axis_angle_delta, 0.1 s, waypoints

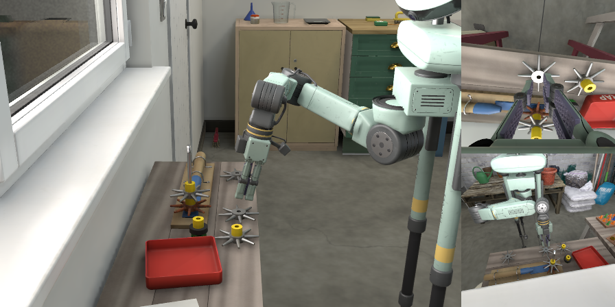R 608 132 73, 22 5 -98, -19 98 0, 18. Base. Camera 521 1411 644, 9 -93 -35, -100 -9 0

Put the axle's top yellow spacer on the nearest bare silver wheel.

position: 2.4 0.2 1.4; rotation: 0.19 -0.98 -0.03 3.7; gripper: 3.6
base: 0.0 0.1 0.0
